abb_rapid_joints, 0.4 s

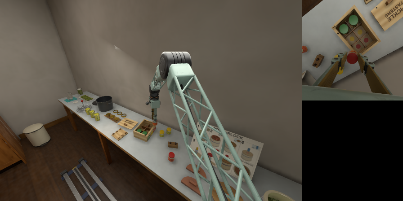R joints -11 52 76 -1 53 -94, 944 178 171, -2 -1 -100, 97 26 -2, 48. Torso joints 150. Base. Head 0 27. Camera 72 210 830, 89 0 -45, 0 -100 0
MoveAbsJ [-11.2,51.9,76.1,-0.6,53.0,-93.5], vmax, fine, tool0;
g_MoveTo 47.8;
Set_torso [150.2];
Set_base [0.0,0.0,0.0];
Set_head [0.0,26.7];

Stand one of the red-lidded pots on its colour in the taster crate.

MoveAbsJ [-13.5,53.6,72.1,-0.3,54.1,-92.1], vmax, fine, tool0;
g_MoveTo 39.3;
Set_head [0.0,26.6];
